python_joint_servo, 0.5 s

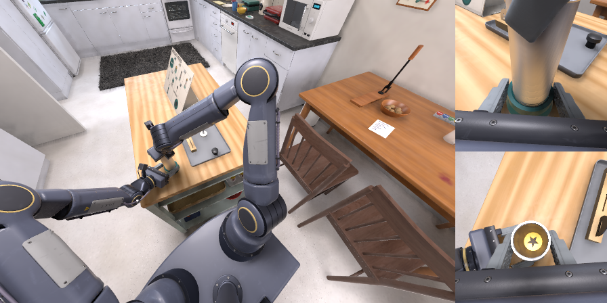R joints 6 33 34 112 104 -41 67, 510 -80 134, 50 8 -86, 17 -99 0, 50. L joints -6 60 3 107 117 39 3, 510 -77 28, 39 -83 -41, -91 -42 0, 65. Torso joints 455. Base. Camera 29 -47 680, 46 -38 -81, -64 -77 0
right.servo_j([0.099, 0.568, 0.600, 1.950, 1.809, -0.718, 1.169])
right.gripper.move(0.050)
left.servo_j([-0.105, 1.042, 0.045, 1.860, 2.050, 0.680, 0.059])
left.gripper.move(0.065)
torso.move(0.455)
base.move(0.000, 0.000, 0.000)

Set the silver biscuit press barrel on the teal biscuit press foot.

right.servo_j([-0.183, 0.693, 0.460, 1.796, 1.860, -1.107, 1.838])
right.gripper.move(0.065)
left.servo_j([-0.106, 1.041, 0.044, 1.861, 2.055, 0.681, 0.056])
left.gripper.move(0.055)
